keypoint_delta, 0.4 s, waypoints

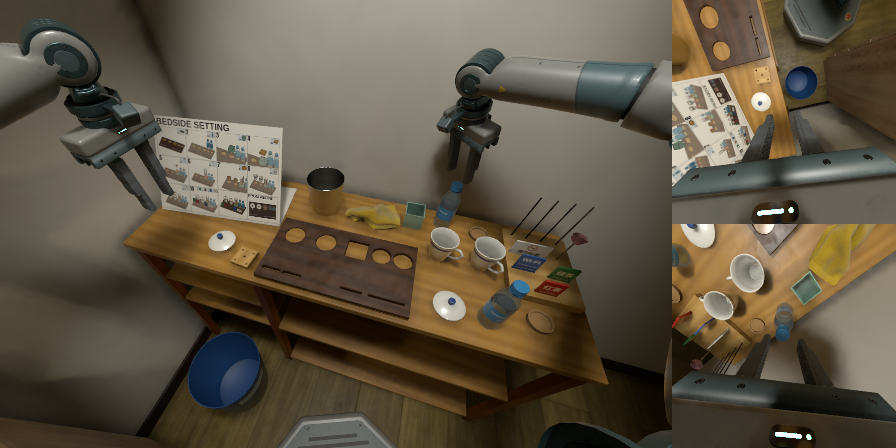R 335 441 587, 22 97 10, -42 0 91, 50. L -370 372 412, 0 100 0, -37 0 -93, 37. Base. Camera 650, 0 74 67, 100 0 0

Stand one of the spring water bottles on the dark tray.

R522511505507498506500499502 L500500500 B500500500
